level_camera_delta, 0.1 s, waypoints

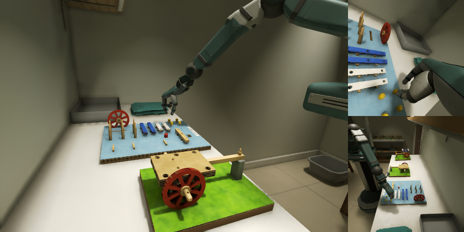R -14 245 835, 0 100 0, -87 0 50, 9, tips 15 29 125, 15 63 126, 6 44 74. Base. Camera 326, 1 30 95, 100 -5 0

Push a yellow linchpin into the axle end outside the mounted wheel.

R502505502500500500499t500500500i500500500m500500500
